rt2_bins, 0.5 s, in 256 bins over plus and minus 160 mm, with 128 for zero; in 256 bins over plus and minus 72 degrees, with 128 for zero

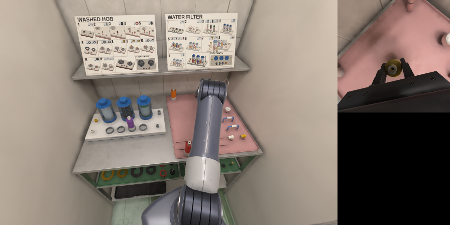R 619 -452 81, 29 -31 -91, -73 -68 0, 39. Base. Camera 15 117 738, 64 -30 -70, -43 -90 0

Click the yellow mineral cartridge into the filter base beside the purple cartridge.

0 126 142 154 128 128 128 188 128 128 128
